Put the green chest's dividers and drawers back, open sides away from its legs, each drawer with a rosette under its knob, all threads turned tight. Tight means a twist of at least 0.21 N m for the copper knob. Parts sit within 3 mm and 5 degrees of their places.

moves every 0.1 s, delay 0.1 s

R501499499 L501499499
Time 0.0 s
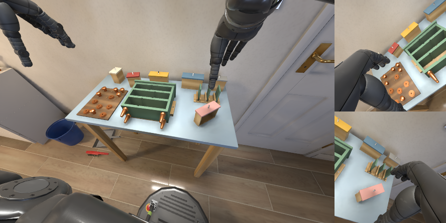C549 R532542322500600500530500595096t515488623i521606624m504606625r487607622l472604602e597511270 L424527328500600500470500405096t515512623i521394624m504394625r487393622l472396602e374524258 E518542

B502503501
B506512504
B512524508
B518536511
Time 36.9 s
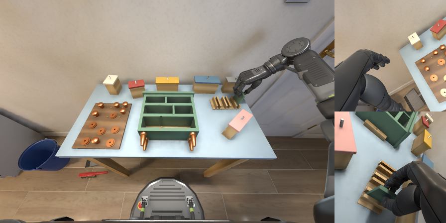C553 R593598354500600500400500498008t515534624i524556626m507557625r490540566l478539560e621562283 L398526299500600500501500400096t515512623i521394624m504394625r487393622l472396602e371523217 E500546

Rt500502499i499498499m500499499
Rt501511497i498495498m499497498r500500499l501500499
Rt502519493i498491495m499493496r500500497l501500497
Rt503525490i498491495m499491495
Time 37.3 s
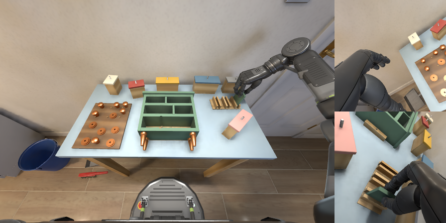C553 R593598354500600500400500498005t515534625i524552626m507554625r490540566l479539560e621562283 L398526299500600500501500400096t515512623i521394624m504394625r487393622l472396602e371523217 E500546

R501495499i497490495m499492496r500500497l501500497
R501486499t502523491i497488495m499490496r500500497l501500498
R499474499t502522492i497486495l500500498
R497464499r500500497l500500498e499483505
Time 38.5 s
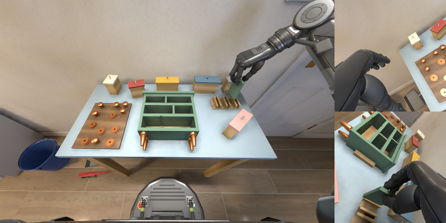C553 R572572344501600500400501498002t515536625i525552626m507554625r490541557l478541551e621555284 L398526299500600500501500400096t515512623i521394624m504394625r487393622l472396602e371523217 E500546

R448492477
R446494477
R446495477
R447496477e487496514
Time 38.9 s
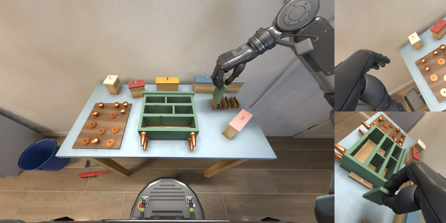C553 R550569335500600500400500499002t515536625i525552626m507554625r490543556l478542551e619555287 L398526299500600500501500400096t515512623i521394624m504394625r487393622l472396602e371523218 E500546

R448496477500501500500
R448497477
R447498477
R448499477
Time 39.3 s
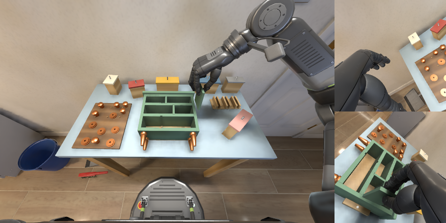C553 R528568325501600500400501500002t515536625i525552626m507554625r490543556l478542550e612552293 L398526299500600500501500400096t515512623i521394624m504394625r487393622l472396602e371523217 E500546

R448499477e470492521
R449499477e469490520
R455502480
R465507484
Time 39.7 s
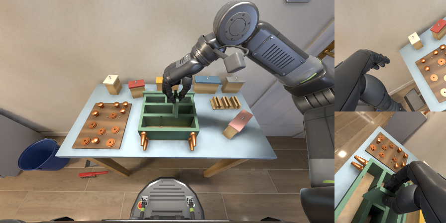C553 R506568315501600499400501500002t515536625i525552626m507554625r490543556l478542550e599549302 L398526299500600500501500400096t515512623i521394624m504394625r487393622l472396602e372523217 E500546

R478513490500501501500
R490517495t504523491
R498515498
hold
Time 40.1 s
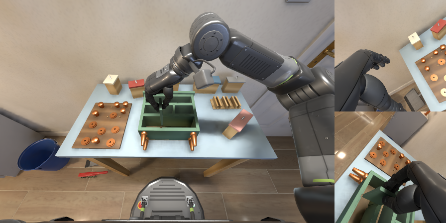C553 R496572311501600499400501500002t515536625i525552626m507554625r490543556l478542550e593550306 L398526299500600500501500400096t515512623i521394624m504394625r487393622l472396602e372523217 E500546

R501501500
hold
hold
Rt504523491l501499502
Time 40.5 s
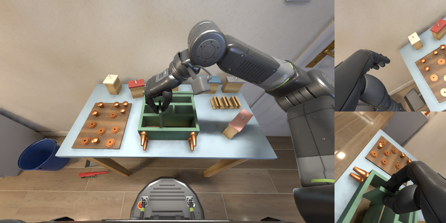C553 R495574311500600500400500500002t515536625i525552626m507554625r490543556l478542550e592552306 L398526299500600500501500400096t515512623i521394624m504394625r487393622l472396602e372523217 E500546

hold
Rl501499502
Rl501498501
hold
Rl501499501
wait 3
R501501498504503501500
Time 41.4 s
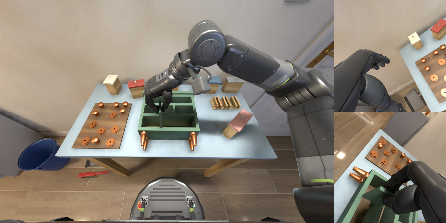C553 R495574311500600500400500500002t515536625i525553626m507554625r490543556l479540553e593552305 L398526299500600500501500400096t515512623i521394624m504394625r487393622l472396602e372523217 E500546

R501503496507506501500
R501503496
R501503498502502500500
R501505500
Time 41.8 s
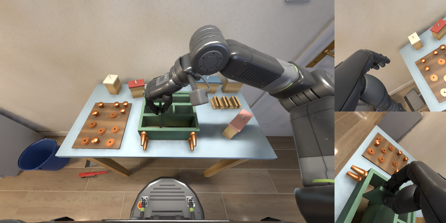C553 R495576310499600506400499506002t515536625i525553626m507554625r490543556l479540553e594551305 L398526299500600500501500400096t515512623i521394624m504394625r487393622l472396602e372523217 E500546

R501506500
hold
hold
hold
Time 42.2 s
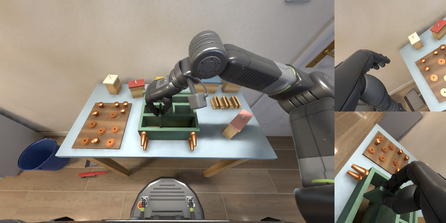C553 R495578310500600506400499506002t515536625i525553626m507554625r490543556l479540553e594552305 L398526299500600500501500400096t515512623i521394624m504394625r487393622l472396602e372523217 E500546

R501509500
R501520500
R501529499
R501530499e504515497
R501531500e504514496
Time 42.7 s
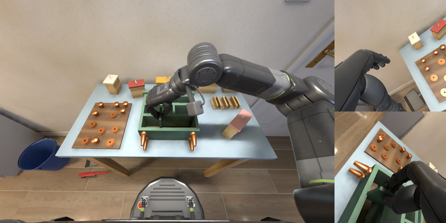C553 R495584310500600506400499506002t515536625i525553626m507554625r490543556l479540553e595556304 L398526299500600500501500400096t515512623i521394624m504394625r487393622l472396602e372523217 E500546

R501528500
R501521499
R501513499
R501505500
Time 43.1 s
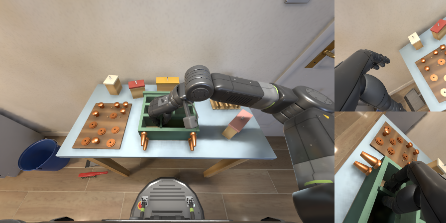C553 R495597310500600506400499506002t516536625i525553626m507554625r490543556l479540553e596563303 L398526299500600500501500400096t515512623i521394624m504394625r487393622l472396602e372523218 E500546

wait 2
Rt502512497i498494498m499495498l500499501
Rt501500500i500499500m500499500l500500501
Rt500499500i500501500m500501500l500501500
Rt500499500i500502500m500502500l500501500
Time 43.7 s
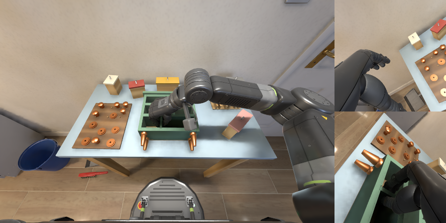C553 R495598310499600506400499506005t516534625i526553626m507555626r490543556l478539553e597563303 L398526299500600500501500400096t515512623i521394624m504394625r487393622l472396602e372523218 E500546

Rt500499499i500502499m500502499
R501498500t500498500i500503500m500503500
R501491500t500492500i499511500m500508500r500498503l501499502
R501481500t500488500i499515500m500513500r500499503l501499504
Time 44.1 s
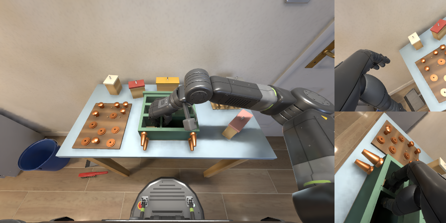C553 R495598310500600506400499506010t515532625i525556626m507558625r490543556l478540553e597563303 L398526299500600500501500400096t515512623i521394624m504394625r487393622l472396602e372523217 E500546

R501470500t500485500i500517500m500516500r500498506
R501463502500502500500t500484500i499517500m499517500r500499504l501500503
R502465509500506500500t500483500i499517500m499517500
R503474518499512500500t500489499i499512499r500500502l501500502
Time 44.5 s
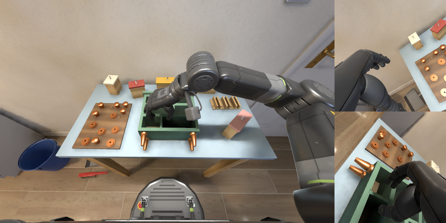C553 R496586311500600506400499508048t515514625i524578626m507577626r490541562l479539558e596558304 L398526299500600500501500400096t515512623i521394624m504394625r487393622l472396602e372523218 E500546

R504484532499520500500t500495499r500500502
R505491544499527501500m500502500r500500502l500500501
R507497552499533501500m500501500r500500502e494489503
R508499556499536501500
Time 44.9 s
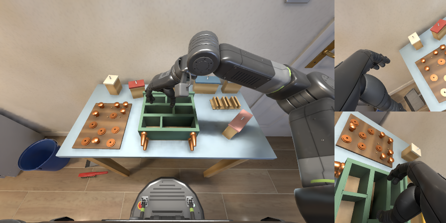C553 R497580326501600504408499538065t515507624i524587625m506586625r490541564l479539559e594553305 L398526299500600500501500400096t515512623i521394624m504394625r487393622l472396602e372523218 E500546

R507499558499537501500
R507499558499537501500r500499501
R507499559500538501500
R507499557500537500500e473490509
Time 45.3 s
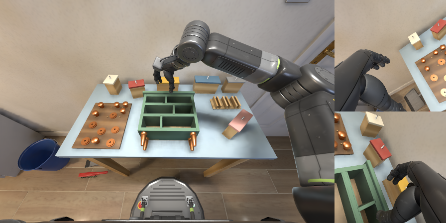C553 R499579349501600501439500579065t515506624i524587625m506586625r490540566l478539559e589549307 L398526299500600500501500400096t515512623i521394624m504394625r487393622l472396602e372523217 E500546

R507499557500537501500e466489510
R507500553500535501500
R506504542501527501500
R504509529501519500500
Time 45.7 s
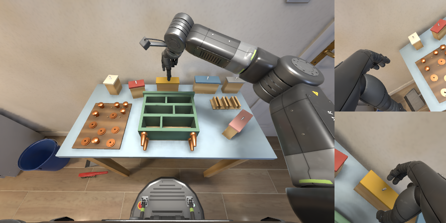C553 R501580372500600499485501599065t515506624i524587625m506586625r490540566l478539559e577546310 L398526299500600500501500400096t515512623i521394624m504394625r487393622l472396602e372523217 E500546

R503514516501511500500
R502516506501505500500
R501511501
R501505499
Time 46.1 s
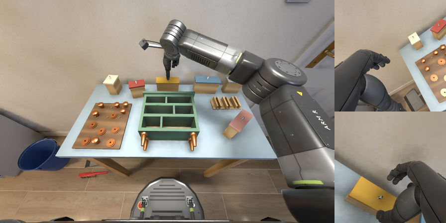C553 R502586378500600500499500600065t515506624i524587625m506586625r490540566l478539559e570548312 L398526299500600500501500400096t515512623i521394624m504394625r487393622l472396602e372523217 E500546

hold
hold
hold
R500506499
R500514498
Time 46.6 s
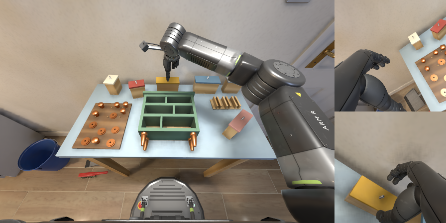C553 R502586378500600500498500600065t515506624i524587625m506586625r490540566l478539559e570549312 L398526299500600500501500400096t515512623i521394624m504394625r487393622l472396602e372523217 E500546

R500520498499499500500
R501519499
R501512499500500500500e500503500
R501504499
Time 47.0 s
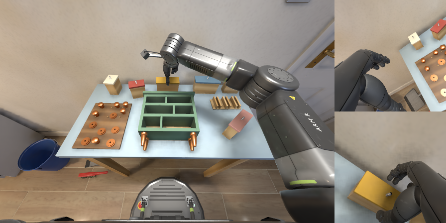C553 R502594378500600499498501600065t515506624i524587625m506586625r490540566l478539559e571552312 L398526299500600500501500400096t515512623i521394624m504394625r487393622l472396602e372523217 E500546

hold
hold
R501499499
Rt500506500i500494500m500495500
hold
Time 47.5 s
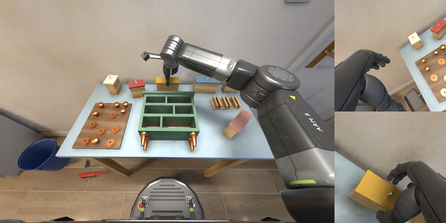C553 R502595378500600500498500600065t515507624i524587625m506586625r490540566l478539559e571552312 L398526299500600500501500400096t515512623i521394624m504394625r487393622l472396602e372523217 E500546

Rt500506500i500494500m500495500
Rt500505500i500495500m500495500
Rt500504500i500495500m500495500
Rt500504500i500495500m500495500
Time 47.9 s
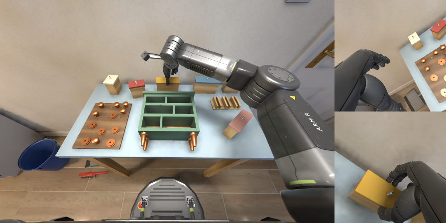C553 R502595378500600500498500600051t515514624i524579625m506579625r490540566l478539559e571552312 L398526299500600500501500400096t515512623i521394624m504394625r487393622l472396602e372523217 E500546

Rt500501500i499500500m500499500
Rt500509499i499497500m500497499r500500499l500501499
Rt501518498i499493499m500493498r500500497l501500497
Rt501523496i500490498m500490497l501501497
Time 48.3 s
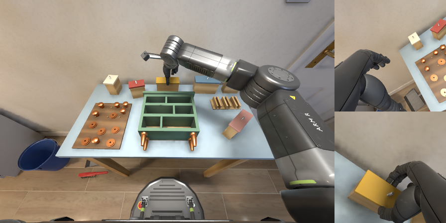C553 R502595378500600500498500600048t515515624i523578625m506578625r490540565l478539559e571552312 L398526299500600500501500400096t515512623i521394624m504394625r487393622l472396602e372523217 E500546

R501494499t501521496r500500497
R501486499t501522496i499488498m500488497r500500497l501501498
R500473497l500500498
R499461494r500500497l500500498
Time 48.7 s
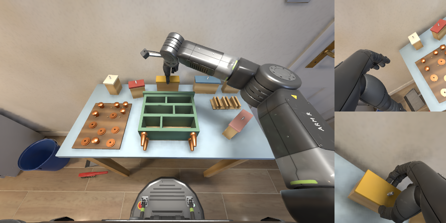C553 R502592378500600500498500600047t515516624i524577625m507577625r490540561l479540555e571551311 L398526299500600500501500400096t515512623i521394624m504394625r487393622l472396602e372523217 E500546

R499454488
R498453481i499489499r500501497l500501498
R496458472e503475497
R494463464
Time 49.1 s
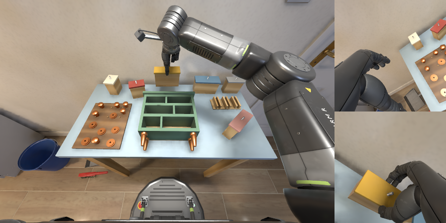C553 R501574372500600500498500600047t515516624i524577625m507577625r490540558l478541553e571543311 L398526299500600500501500400096t515512623i521394624m504394625r487393622l472396602e372523217 E500546

R493470457r500501498l500501498
R492477452500501500500
R492483448
R491489446t502523495r500502499e499490498
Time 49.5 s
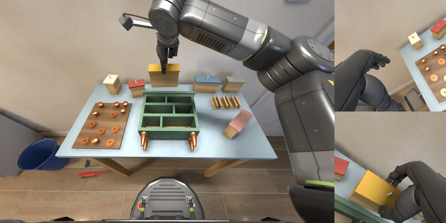C553 R498563354500600501499499600047t515516624i524577625m507577625r490541556l478542551e573536310 L398526299500600500501500400096t515512623i521394624m504394625r487393622l472396602e372523217 E500546

R491493447e498482496
R491497449e498472493
R493503456e497473493
R495510466499501500500e496487497
